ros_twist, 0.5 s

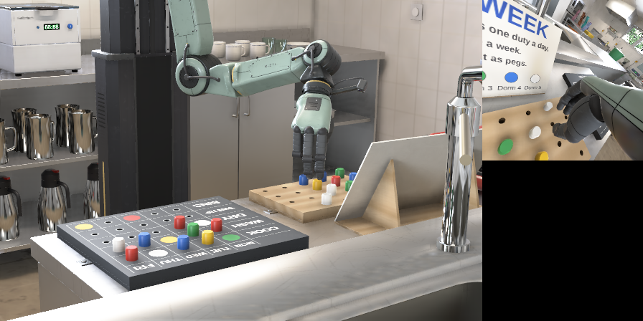R 536 82 67, 1 -1 -100, 64 -77 1, 30, tips 19 31 149, 30 80 150, 8 81 150, -14 49 79. Camera 1855 -1032 511, -80 55 -24, 57 82 1

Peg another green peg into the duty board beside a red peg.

twist: {linear: {x: -0.007, y: 0.183, z: -0.031}, angular: {x: 0.00, y: 0.00, z: 0.00}}
gripper: {position: 0.031}
thumb: {thumb_x: 0.000, thumb_y: 0.000, thumb_z: 0.000}
index: {index_x: 0.000, index_y: 0.000, index_z: 0.000}
middle: {middle_x: 0.000, middle_y: 0.000, middle_z: 0.000}
ring: {ring_x: 0.000, ring_y: 0.000, ring_z: 0.000}
